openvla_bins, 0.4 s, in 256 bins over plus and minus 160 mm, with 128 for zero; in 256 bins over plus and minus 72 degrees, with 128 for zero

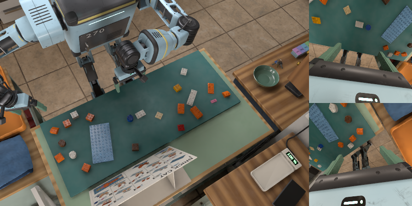R -519 31 1101, 21 34 92, -98 13 18, 110. L -105 -84 1135, -4 47 88, -86 44 -27, 110. Base. Camera 2019, 4 -47 -88

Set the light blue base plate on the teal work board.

150 148 148 134 136 129 255 128 128 128 128 128 128 255 128 128 128
